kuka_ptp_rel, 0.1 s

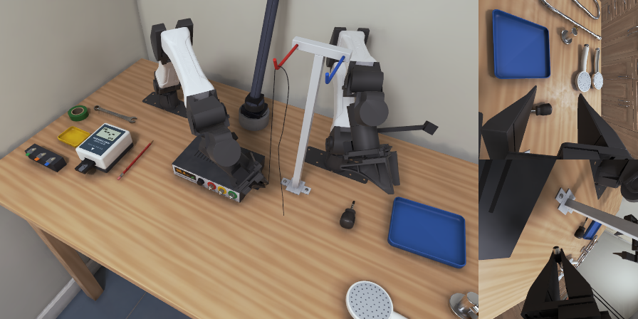R joints 52 37 74 34 55 17, 289 170 85, -17 72 -68, -67 43 61, 10. L joints -23 -62 148 54 105 -120, 205 449 147, 48 48 -73, 87 -15 47, 75. Camera 802 377 752, -60 -33 -73, -47 88 0

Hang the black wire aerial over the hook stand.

R: PTP_REL {A1 0.22, A2 0.74, A3 0.23, A4 -0.70, A5 0.12, A6 -0.81}
R: GRIP(5.2)
